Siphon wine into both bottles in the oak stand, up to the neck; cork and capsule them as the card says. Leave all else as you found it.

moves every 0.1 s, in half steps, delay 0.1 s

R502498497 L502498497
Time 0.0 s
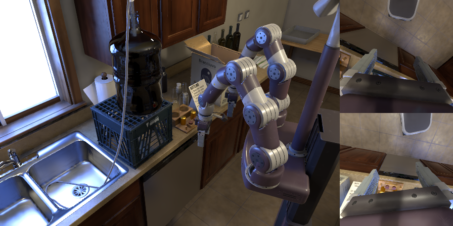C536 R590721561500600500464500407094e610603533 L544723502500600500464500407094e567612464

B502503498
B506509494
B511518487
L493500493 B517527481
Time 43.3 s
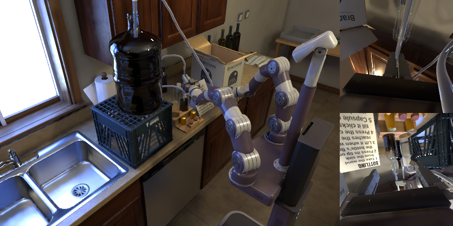C536 R569727613409533527471500404094e641653561 L525701632464481591407500463009e568675524

hold
hold
hold
hold
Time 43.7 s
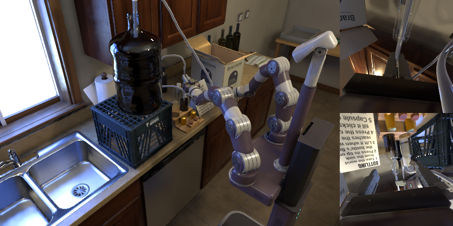C536 R569727613409533527471500404094e641653561 L525701632464481591407500463009e568675524

hold
hold
hold
hold
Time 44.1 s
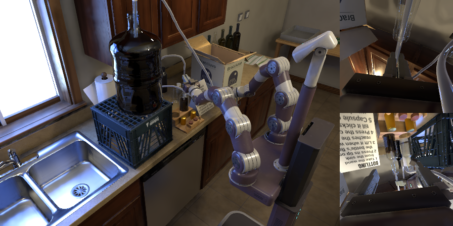C536 R569727613409533527471500404094e641653561 L525701632464481591407500463009e568675524

hold
hold
hold
hold
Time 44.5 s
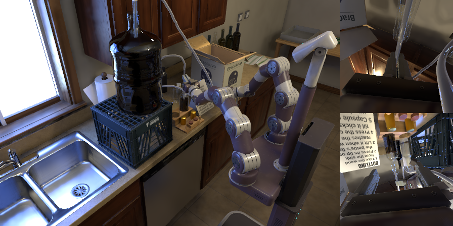C536 R569727613409533527471500404094e641653561 L525701632464481591407500463009e568675524

hold
hold
hold
hold
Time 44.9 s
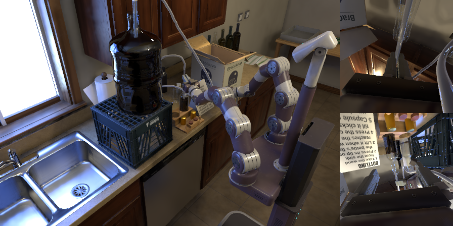C536 R569727613409533527471500404094e641653561 L525701632464481591407500463009e568675524

hold
hold
hold
hold
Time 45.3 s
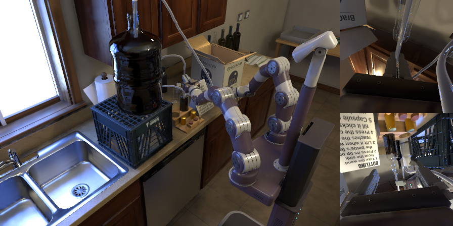C536 R569727613409533527471500404094e641653561 L525701632464481591407500463009e568675524

hold
hold
hold
hold
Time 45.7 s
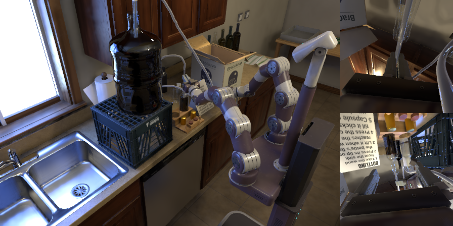C536 R569727613409533527471500404094e641653561 L525701632464481591407500463009e568675524

hold
hold
hold
hold
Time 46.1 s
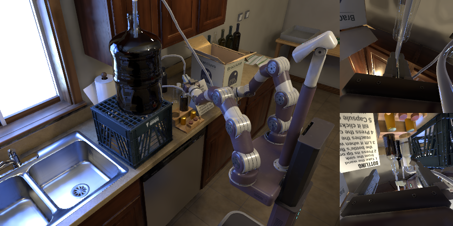C536 R569727613409533527471500404094e641653561 L525701632464481591407500463009e568675524

hold
hold
hold
hold
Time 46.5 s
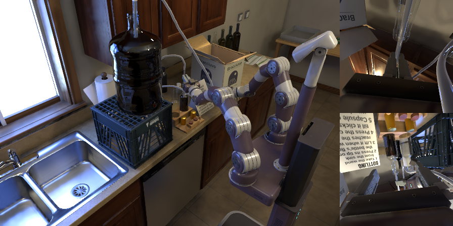C536 R569727613409533527471500404094e641653561 L525701632464481591407500463009e568675524

hold
hold
hold
hold
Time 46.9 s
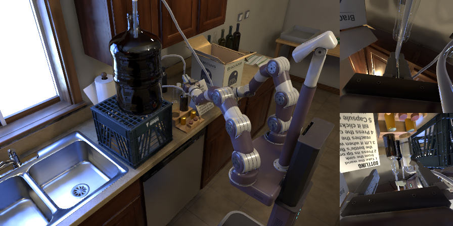C536 R569727613409533527471500404094e641653561 L525701632464481591407500463009e568675524

hold
hold
hold
hold
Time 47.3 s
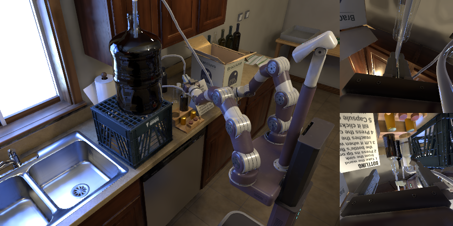C536 R569727613409533527471500404094e641653561 L525701632464481591407500463009e568675524

hold
hold
hold
hold
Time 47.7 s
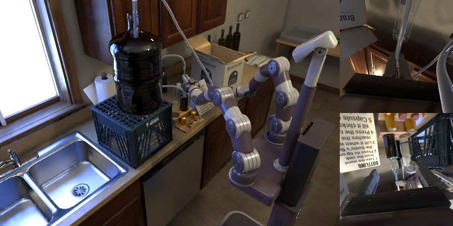C536 R569727613409533527471500404094e641653561 L525701632464481591407500463009e568675524

hold
hold
hold
hold
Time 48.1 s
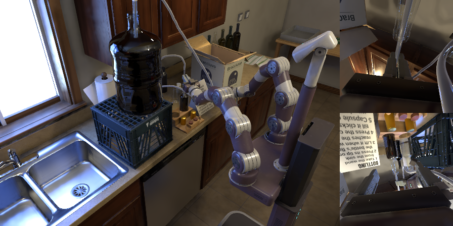C536 R569727613409533527471500404094e641653561 L525701632464481591407500463009e568675524

hold
hold
hold
hold
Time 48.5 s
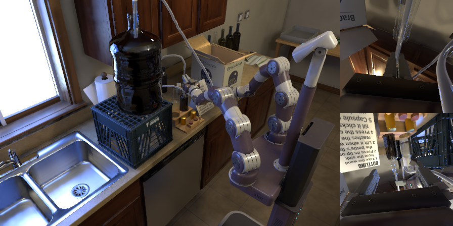C536 R569727613409533527471500404094e641653561 L525701632464481591407500463009e568675524

hold
hold
hold
hold
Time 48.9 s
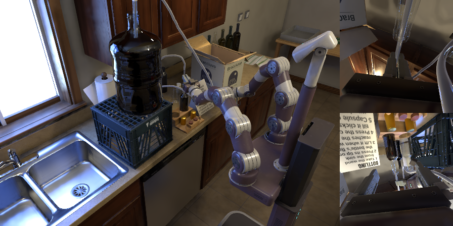C536 R569727613409533527471500404094e641653561 L525701632464481591407500463009e568675524

L499510498496498498500
L499506498
L500494497
L500482497
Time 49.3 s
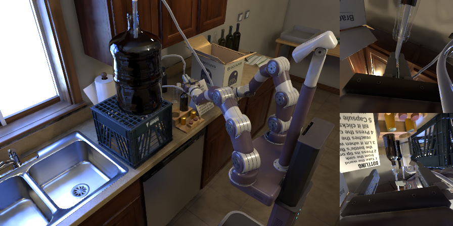C536 R569727613409533527471500404094e641653561 L525701632463483591407500462009e568675524

L502482496
L501490494
hold
hold
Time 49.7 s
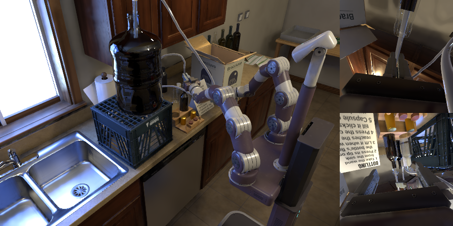C536 R569727613409533527471500404094e641653561 L525699632463483591407500462009e569674523

hold
R500498497
hold
L499500496500502500500
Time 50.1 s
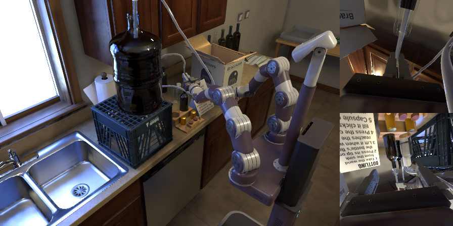C536 R569727613409533527471500404094e641653561 L525698632463483591407500462009e569674523

hold
hold
L500498497
hold
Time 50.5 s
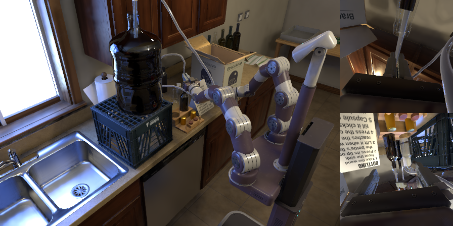C536 R569727613409533527471500404094e641653561 L525699632464483592407500463009e568674523

L500484497
L500458497
L500430497
L499408496
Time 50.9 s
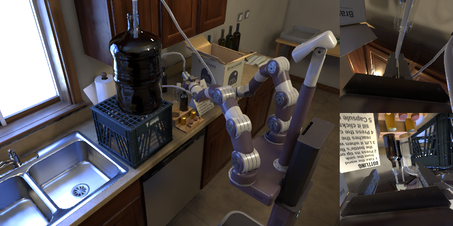C536 R569727613409533527471500404094e641653561 L525690632464483592407500463009e569670521

L501396494
L502390496
L502392496
L500394497
